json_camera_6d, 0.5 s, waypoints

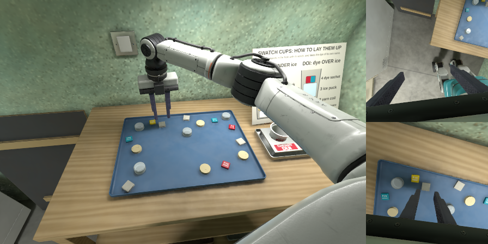R -82 -28 652, 1 73 68, 98 -15 15, 38. L -373 30 64, 0 73 68, 88 -32 34, 128. Base. Head -28 43. Camera 492, 0 -73 -68
{"right": {"position": [-0.082, -0.028, 0.652], "rotation": [-0.208, -0.662, 0.720, 0.978, -0.147, 0.147], "gripper": 0.038}, "left": {"position": [-0.373, 0.030, 0.064], "rotation": [-0.471, -0.603, 0.643, 0.882, -0.321, 0.345], "gripper": 0.128}, "base": [0.000, 0.000, 0.000], "head": [-0.489, 0.751]}

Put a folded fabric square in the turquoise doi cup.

{"right": {"position": [-0.088, -0.020, 0.660], "rotation": [-0.206, -0.668, 0.715, 0.979, -0.143, 0.148], "gripper": 0.038}, "left": {"position": [-0.373, 0.030, 0.064], "rotation": [-0.471, -0.603, 0.644, 0.882, -0.322, 0.344], "gripper": 0.128}, "base": [0.000, 0.000, 0.000], "head": [-0.488, 0.751]}
